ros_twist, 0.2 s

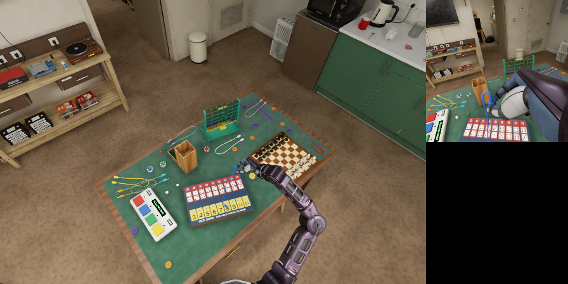R 530 -293 477, 37 63 -68, 86 -51 0, 2, tips 13 29 105, 13 49 106, 6 37 55, -8 35 48, -18 35 44. Base. Camera 125 115 1472, 49 -32 -81, -55 -84 0

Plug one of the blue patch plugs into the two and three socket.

twist: {linear: {x: 0.023, y: 0.100, z: 0.000}, angular: {x: 0.00, y: 0.00, z: 0.00}}
gripper: {position: 0.000}
thumb: {thumb_x: 0.000, thumb_y: 0.000, thumb_z: 0.000}
index: {index_x: 0.000, index_y: 0.000, index_z: 0.000}
middle: {middle_x: 0.000, middle_y: 0.000, middle_z: 0.000}
ring: {ring_x: 0.000, ring_y: 0.000, ring_z: 0.000}
little: {little_x: 0.000, little_y: 0.000, little_z: 0.000}
cmd_vel: {linear: {x: 0.000, y: 0.000}, angular: {z: 0.00}}
